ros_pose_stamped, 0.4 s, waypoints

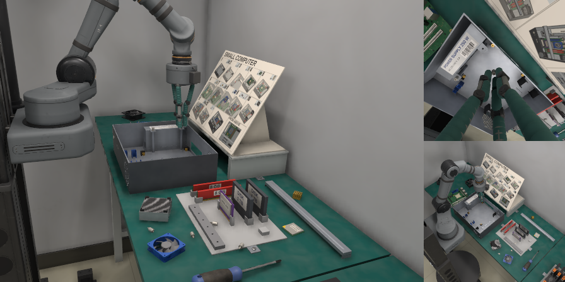R 449 86 124, 0 -4 -100, 100 -6 0, 12. Base. Camera 104 -1002 491, 37 86 -35, 93 -37 5
pose: {position: {x: 0.4486, y: 0.0860, z: 0.1243}, orientation: {x: 0.727, y: 0.687, z: -0.013, w: 0.012}}
gripper: {position: 0.0116}
base: {forward: 0.0000, left: 0.0000, turn_left: 0.000}

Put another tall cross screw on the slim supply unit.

pose: {position: {x: 0.4633, y: 0.1358, z: 0.1198}, orientation: {x: 0.767, y: 0.641, z: 0.005, w: -0.002}}
gripper: {position: 0.0090}
